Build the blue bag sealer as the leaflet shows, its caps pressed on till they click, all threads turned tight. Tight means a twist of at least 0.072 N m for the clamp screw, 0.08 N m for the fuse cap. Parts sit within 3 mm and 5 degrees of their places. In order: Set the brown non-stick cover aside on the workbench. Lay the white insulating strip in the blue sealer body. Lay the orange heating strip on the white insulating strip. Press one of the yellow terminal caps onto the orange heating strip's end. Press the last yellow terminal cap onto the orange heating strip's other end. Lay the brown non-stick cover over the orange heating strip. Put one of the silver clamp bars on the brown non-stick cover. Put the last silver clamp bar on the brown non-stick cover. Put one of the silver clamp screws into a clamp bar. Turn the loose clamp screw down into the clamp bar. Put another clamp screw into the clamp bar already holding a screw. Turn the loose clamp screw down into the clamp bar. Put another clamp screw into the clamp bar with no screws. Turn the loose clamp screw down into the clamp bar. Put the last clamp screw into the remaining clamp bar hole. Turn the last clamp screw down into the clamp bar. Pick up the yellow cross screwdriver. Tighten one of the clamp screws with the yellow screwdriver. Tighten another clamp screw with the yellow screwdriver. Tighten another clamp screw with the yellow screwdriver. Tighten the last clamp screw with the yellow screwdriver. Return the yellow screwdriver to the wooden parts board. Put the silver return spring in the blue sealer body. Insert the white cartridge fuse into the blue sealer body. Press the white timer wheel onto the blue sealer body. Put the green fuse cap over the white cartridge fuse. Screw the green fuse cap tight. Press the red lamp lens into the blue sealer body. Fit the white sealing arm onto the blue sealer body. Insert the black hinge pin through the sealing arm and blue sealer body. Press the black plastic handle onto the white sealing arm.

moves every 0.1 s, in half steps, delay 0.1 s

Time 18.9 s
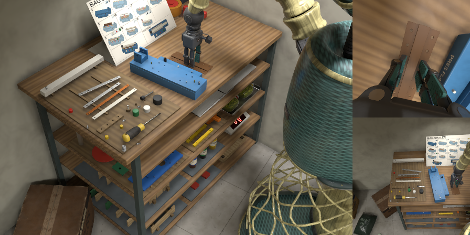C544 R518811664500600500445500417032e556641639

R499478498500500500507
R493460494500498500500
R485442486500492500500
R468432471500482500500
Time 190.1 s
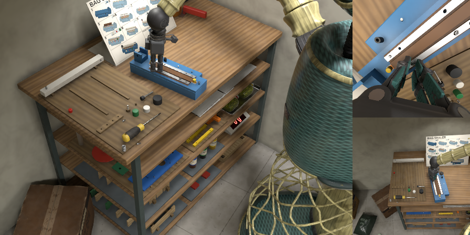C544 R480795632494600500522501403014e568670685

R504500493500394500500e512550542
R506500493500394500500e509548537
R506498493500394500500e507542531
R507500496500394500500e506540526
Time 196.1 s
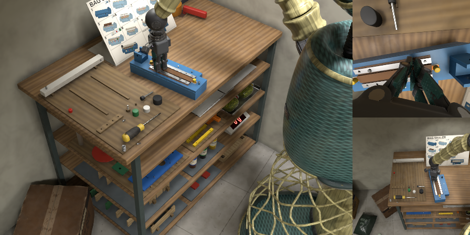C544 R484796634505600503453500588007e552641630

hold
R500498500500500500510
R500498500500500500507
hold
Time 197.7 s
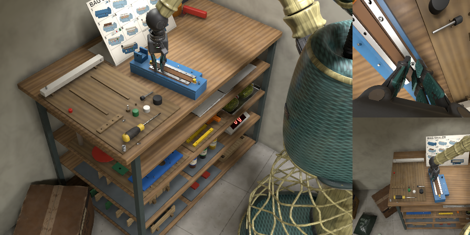C544 R481795635499600506405501467014e560649656

R493500496500384500500e527550589
R495500495500384500500e524552583
R496500491498386500500
R498500491498388500500e522556569
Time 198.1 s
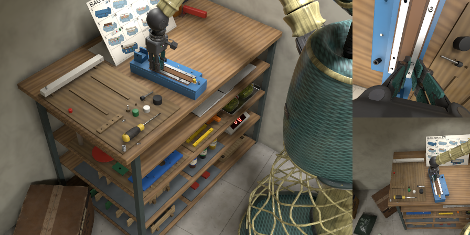C544 R480795634495600504454501411014e564657670

R498500491500390500500e519556563
R500500492500392500500e517556556
R502500490500394500500e516552551
R504500491500396500500e513550545
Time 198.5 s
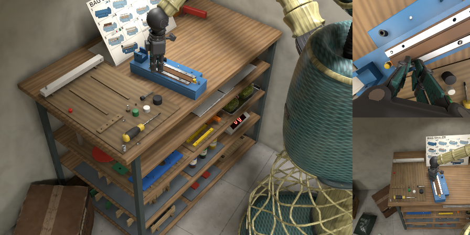C544 R480795633495600500532501405014e568669684

R506500493500394500500e511546538
R505500495498394500500e510544534
R505498495498394500500
R507500496500394500500e506538526
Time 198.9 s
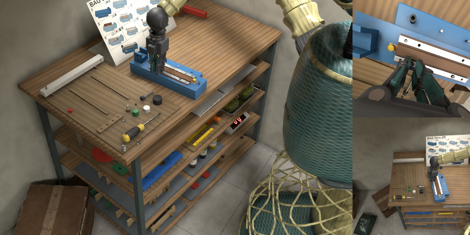C544 R481795631498600496594501465014e571681694

R509500496500394500500
R509500498500394500500e503534519
R508500502500394500500e504530517
R508500502500394500500e502526515
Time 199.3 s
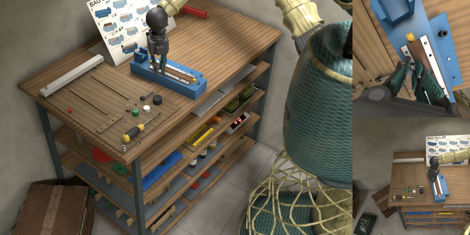C544 R482795631501600497595500533014e571687697

R508500502500394500500e501522511
R505500503500394500500e500522508
R503500505500394500500
R502500507500396500500
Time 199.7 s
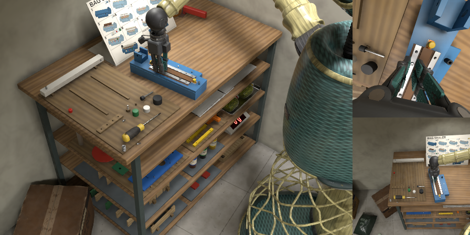C544 R484795632504600499544499590014e571692700

R502500507500404498500e500516508
R501500504500420498500
R500500502500446500500
R500500500500470500500
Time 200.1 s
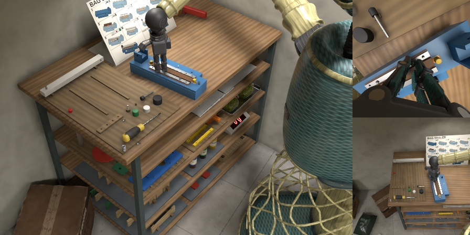C544 R484795634505600502480498598014e571695701

R500500500500488500500
hold
hold
R500500498500500500485
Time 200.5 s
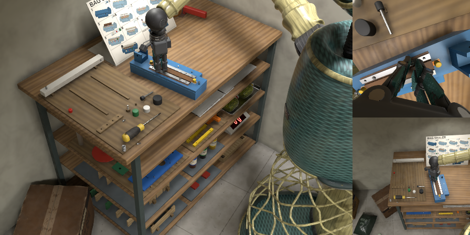C544 R484795634504600503472499596014e571695701

hold
hold
hold
R500498500500502500500
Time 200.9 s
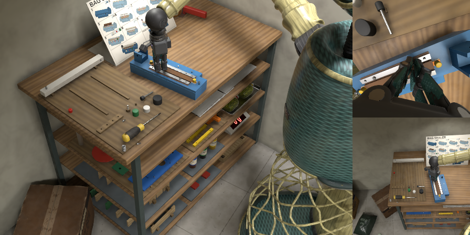C544 R484795634504600503472499596007e571695701

R500500498500512500500
R499500498500524500500
R499500496500550500500e499496498
R500500494500574500500
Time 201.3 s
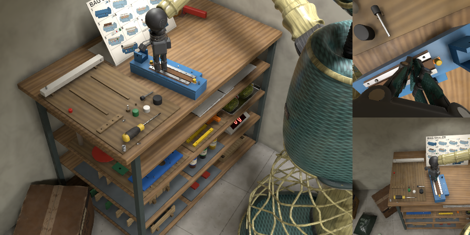C544 R484795634505600502484499599007e571695701

R498500493500592500500e501488496
R498500491500602500500
R496500493500606500500e500484492
R494500492502606500500
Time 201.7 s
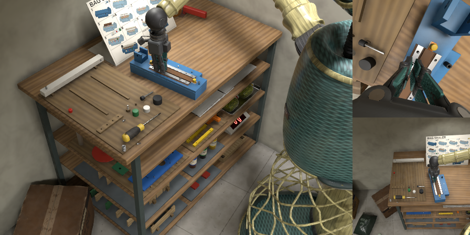C544 R484795632504600498552500586007e571692700

R493500494502606500500e499480489
R493500496500606500500e500482492
R492500498500606500500e499476487
R492500500500606500500e496468483
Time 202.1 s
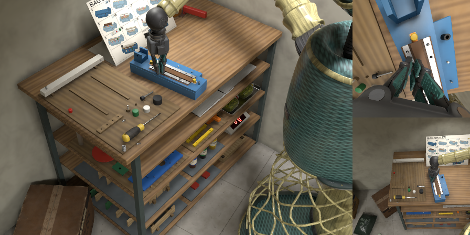C544 R482795631500600496599500514007e571686697

R492500500502606500500e497466481
R491500502502608500500e494462476
R493500502500608500500e493458471
R495500505500606500500e492456467
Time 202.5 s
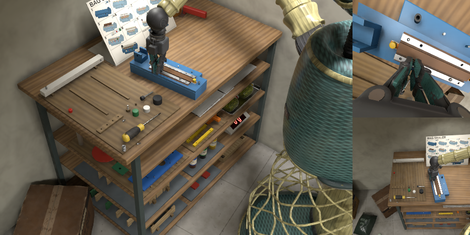C544 R481795631496600496579501439007e570678692

R495500505502606500500e489454462
R497500505502606499500
R498500508500606500500e485448453
R500500506500608500500e486448451
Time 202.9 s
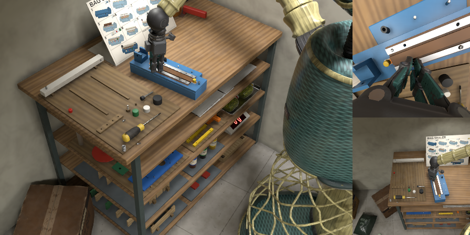C544 R480795633495600500523501403007e568671686

R502500507502610500500e482448442
R502500507502612499500
R505500505500614498500e476444424
R505500503502616500500e475444419
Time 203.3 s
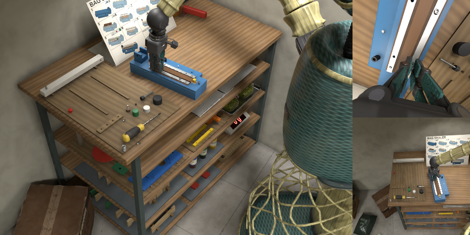C544 R480796634496600504436500423007e564657670

R507500504502616500500
R508500502500616498500e473452413
R508500500500616498500e473460413
R509500498502616499500e473464411
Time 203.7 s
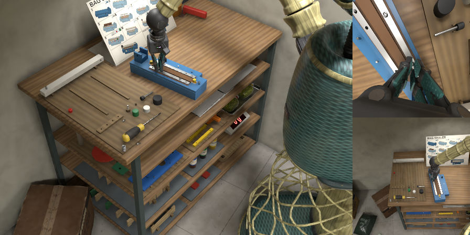C544 R482796635499600505401500488007e560649657

R509500496502618499500e473470411
R508500494502612499500e474476417
R506500493502600499500e477482426
R503500495502580500500e479486435
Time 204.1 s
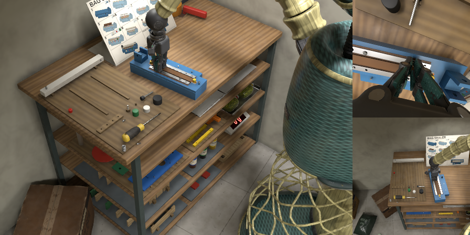C544 R484796634504600504431500573007e554642636

R501500496500554500500e482488440
R501500496500530500500
hold
hold
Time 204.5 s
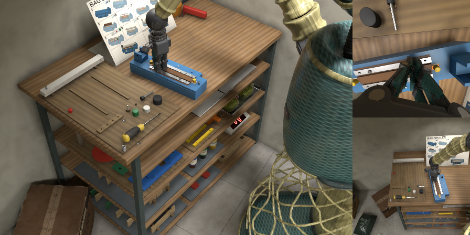C544 R484796634504600503453499589007e552640627

R500500500500498498510
R498500500500498498507
R499500498500500500500
R500502500
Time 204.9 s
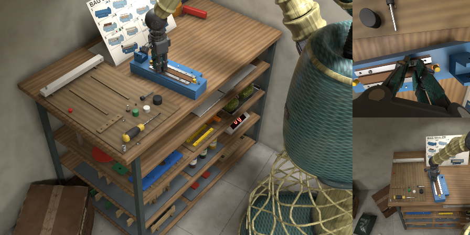C544 R484796633505600503453499588014e552640626

R502500500500498500500
R502500500500488500500
R500498500500474500500
R497498503500450498500
